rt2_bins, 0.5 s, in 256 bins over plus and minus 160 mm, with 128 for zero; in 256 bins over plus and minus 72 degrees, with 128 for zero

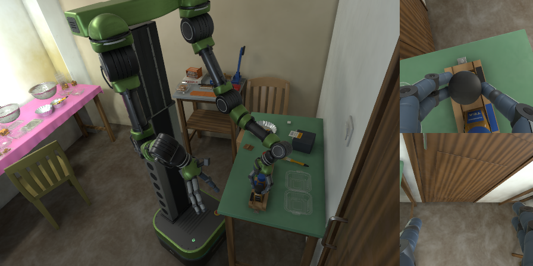R 525 -300 389, 69 -13 -72, 27 -87 41, 126, tips 0 -75 146, 12 74 147, -12 74 147. L 532 40 108, 7 -39 -92, -100 -2 -7, 37, tips 0 27 145, 12 -28 147, -12 -27 146. Base. Camera 918 -687 1091, -57 56 -61, 76 64 -11

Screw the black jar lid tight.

0 128 128 128 128 128 128 0 128 128 128 128 128 128 128 128 128 128 128 128 129 128 129 211 128 131 129 128 126 128 128 126 128 128 128 128
